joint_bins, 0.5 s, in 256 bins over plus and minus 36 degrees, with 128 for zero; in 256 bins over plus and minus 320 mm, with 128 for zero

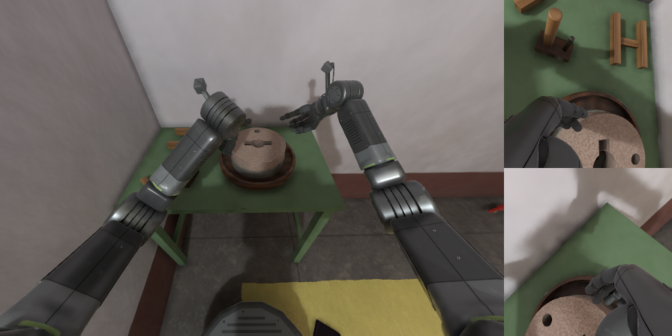R joints 73 19 -30 64 48 -78 94, 728 -132 196, 25 82 -52, 58 -55 -60, 72, tips 15 1 124, 21 92 126, 4 84 125, -13 92 122, -27 93 108. L joints 67 8 -42 96 19 -108 169, 629 58 209, 78 -45 -44, 2 -67 74, 96, tips 15 12 123, 22 -106 124, 3 -94 127, -13 -106 122, -28 -104 102. Torso joints 204. Base. Camera 146 13 550, 69 -1 -73, -1 -100 1

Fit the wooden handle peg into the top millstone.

137 128 130 126 129 120 128 202 128 128 128 128 128 128 128 128 128 128 128 128 128 128 128 136 125 133 128 131 119 125 254 128 128 128 128 128 128 128 126 128 128 128 128 128 128 128 128 128 128 128
